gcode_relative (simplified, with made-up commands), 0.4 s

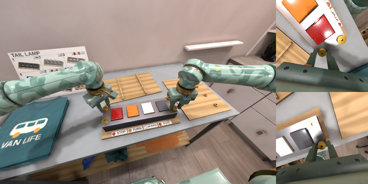R 411 -275 877, 0 0 -100, -17 -99 0, 32. L 496 77 879, 0 0 -100, -60 80 0, 32. Base. Head -14 46. Camera 190 -20 1270, 68 -17 -72, -25 -97 0

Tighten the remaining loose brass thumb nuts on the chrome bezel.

T1 G91 G1 X0.3 Y0.0 Z0.5 A0.0 B0.0 C46.8 S32.2
T2 G91 G1 X-0.4 Y-0.3 Z-0.9 A0.0 B-0.1 C47.4 S31.7
